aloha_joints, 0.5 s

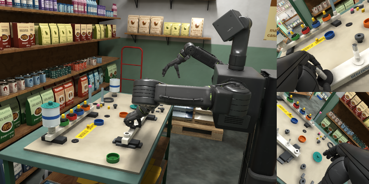R joints -65 72 92 123 88 -81 16, 364 -450 284, 0 0 -100, 100 0 0, 81, tips 13 -10 103, 18 89 104, 3 90 105, -11 90 102, -24 88 86. L joints 92 12 -114 103 44 -64 115, 501 -66 69, 1 -21 -98, -100 -3 0, 18, tips 14 -18 91, 14 -58 92, 5 -37 55, -8 -35 48, -18 -34 44. Torso joints 756. Base. Camera 207 1061 598, 23 -93 -28, -97 -25 5
[1.614, 0.214, -1.990, 1.798, 0.770, -1.112, 2.015, 0.22, 0.014, -0.018, 0.091, 0.014, -0.058, 0.092, 0.005, -0.037, 0.055, -0.008, -0.035, 0.048, -0.018, -0.034, 0.044, -1.128, 1.257, 1.614, 2.155, 1.541, -1.411, 0.273, 1.00, 0.013, -0.010, 0.103, 0.018, 0.089, 0.104, 0.003, 0.090, 0.105, -0.011, 0.090, 0.102, -0.024, 0.088, 0.086, 0.756, 0.000, 0.000, 0.000]

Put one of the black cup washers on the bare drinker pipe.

[1.611, 0.210, -1.998, 1.792, 0.764, -1.105, 2.021, 0.03, 0.014, -0.020, 0.091, 0.015, -0.055, 0.091, 0.005, -0.037, 0.055, -0.008, -0.035, 0.049, -0.018, -0.034, 0.044, -1.128, 1.258, 1.614, 2.154, 1.541, -1.411, 0.274, 1.00, 0.013, -0.010, 0.103, 0.018, 0.089, 0.104, 0.003, 0.090, 0.105, -0.011, 0.090, 0.102, -0.024, 0.088, 0.086, 0.756, 0.000, 0.000, 0.000]
